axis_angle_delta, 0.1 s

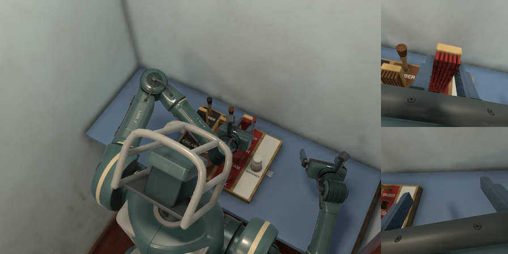R 502 -249 127, 74 40 -55, 35 -92 -19, 110. L 476 15 170, 90 1 -43, 1 -100 0, 33. Base. Camera -233 -288 1369, 42 33 -84, 52 -85 -7

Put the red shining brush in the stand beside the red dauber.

right position: 0.0 0.0 0.0
left position: 0.0 0.0 -3.9; rotation: -0.14 0.94 -0.31 0.3; gripper: 2.2
base: 0.0 0.0 0.0
